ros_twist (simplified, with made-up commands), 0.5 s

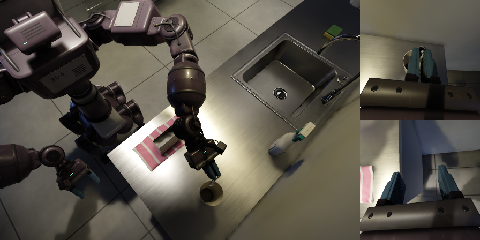R 603 -200 154, 75 7 -65, 9 -100 0, 60. L 885 146 289, 88 -13 -47, -10 -99 10, 7. Camera 886 -3 925, -30 28 -91, 67 74 0

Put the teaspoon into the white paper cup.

right_twist: {linear: {x: 0.000, y: 0.000, z: 0.000}, angular: {x: 0.00, y: 0.00, z: 0.00}}
right_gripper: {position: 0.060}
left_twist: {linear: {x: 0.011, y: -0.028, z: -0.009}, angular: {x: 0.12, y: -0.05, z: -0.04}}
left_gripper: {position: 0.000}
